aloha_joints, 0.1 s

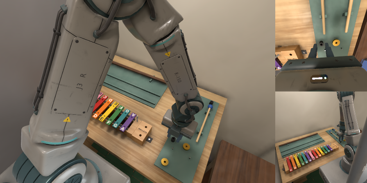R joints 6 29 -27 130 28 28 -55, 390 -184 864, -1 0 -100, 0 -100 0, 27. Torso joints 517. Camera 67 -213 1436, 58 36 -73, 53 -85 1
[0.105, 0.506, -0.468, 2.260, 0.487, 0.482, -0.960, 0.25, 0.517]

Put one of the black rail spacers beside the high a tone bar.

[0.140, 0.529, -0.434, 2.257, 0.510, 0.460, -0.993, 0.25, 0.517]
